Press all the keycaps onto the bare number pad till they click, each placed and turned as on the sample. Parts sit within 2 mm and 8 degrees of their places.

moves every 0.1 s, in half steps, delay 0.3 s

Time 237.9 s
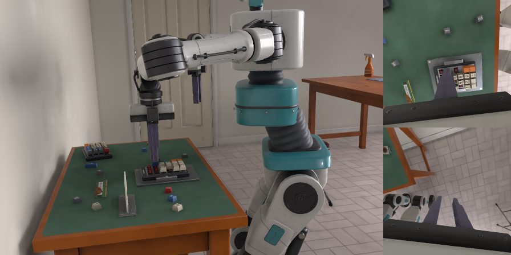C513 R504570682500600500525500597033e575505706 L468590536500600500598500518000e484510464

L500526500
hold
hold
L500506500
L497486496501496498531
L477472475502468501500
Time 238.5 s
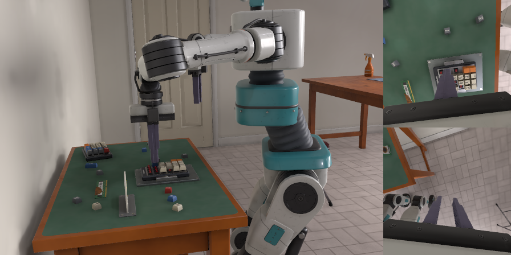C513 R504570682500600500525500597033e575505706 L468591536499600500598501518000e484511464

L454468453505436503500e530478462
L435476429505414503500
L421480416505402503500
L415480410504396504500
L415484410503396508500
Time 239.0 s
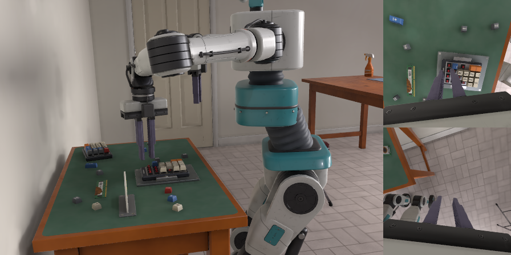C513 R504570682500600500525500597033e575505706 L461586529499600502587500549029e487508460

L416492409500398509500
L414500408501398507500e508496493
L419518408498396508500e496502504
L422534414496400507500e484508514
L437540428496416507500
